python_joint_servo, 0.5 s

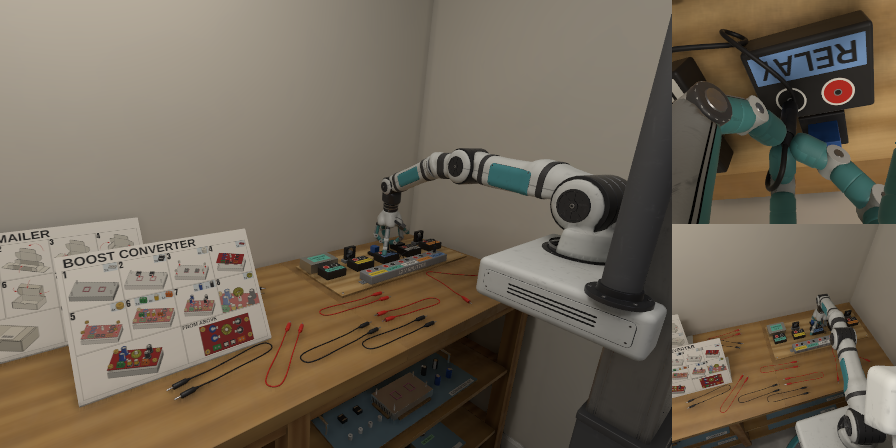R joints 13 79 35 -6 60 -31, 806 -198 75, 9 -12 -99, 94 35 5, 6, tips 0 -12 133, 113 -37 129, 7 9 134, -6 7 134, -113 -36 129. Torso joints 814. Base. Camera -198 864 570, 76 -59 -28, -60 -80 4
arm.servo_j([0.231, 1.376, 0.607, -0.105, 1.040, -0.535])
arm.gripper.move(0.006)
arm.move_thumb(0.000, -0.012, 0.133)
arm.move_index(0.113, -0.037, 0.129)
arm.move_middle(0.007, 0.009, 0.134)
arm.move_ring(-0.006, 0.007, 0.134)
arm.move_little(-0.113, -0.036, 0.129)
torso.move(0.814)
base.move(0.000, 0.000, 0.000)

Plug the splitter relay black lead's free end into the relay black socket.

arm.servo_j([0.231, 1.377, 0.605, -0.106, 1.040, -0.535])
arm.gripper.move(0.000)
arm.move_thumb(0.000, -0.001, 0.125)
arm.move_index(0.107, -0.035, 0.134)
arm.move_middle(0.000, 0.000, 0.125)
arm.move_ring(0.002, -0.003, 0.125)
arm.move_little(-0.107, -0.034, 0.134)
